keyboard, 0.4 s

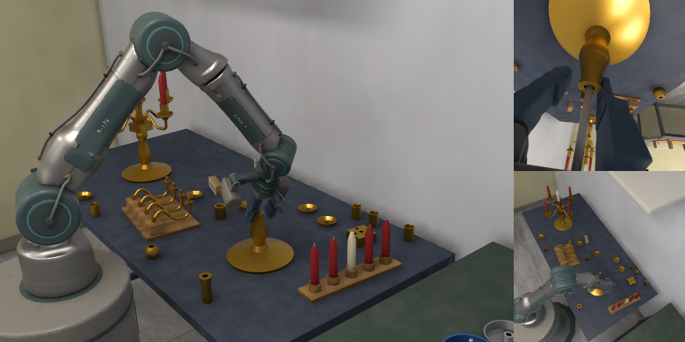R -46 715 1413, -29 84 47, -90 -8 -42, 41. Base. Camera 841, -2 39 92, 100 5 0

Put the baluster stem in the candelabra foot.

> d6 r6 s15
